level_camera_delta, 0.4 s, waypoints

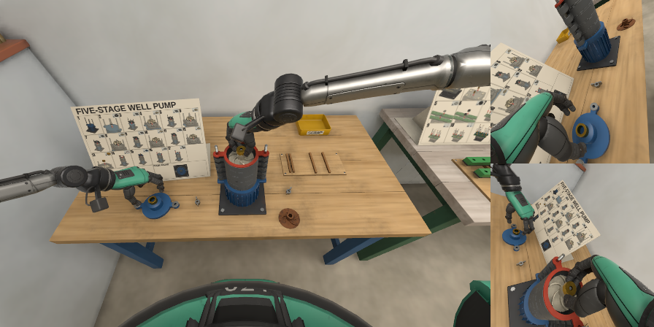R -10 374 349, 0 100 0, -70 0 71, 18, tips 13 31 124, 25 64 125, 6 63 125, -10 42 56, -22 41 51. L -317 540 300, 1 100 -1, -70 0 -71, 61, tips 15 -9 124, 24 -85 125, 6 -85 125, -10 -40 66, -21 -39 60. Base. Head 0 49. Camera 624, 0 78 63, 100 0 0

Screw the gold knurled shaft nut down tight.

R499499500500598500485t505520494i497488497m499489495r500501499l500500501 L500500500500500500501t500500500i500500500m500500500r500500500l501500500 B500500500
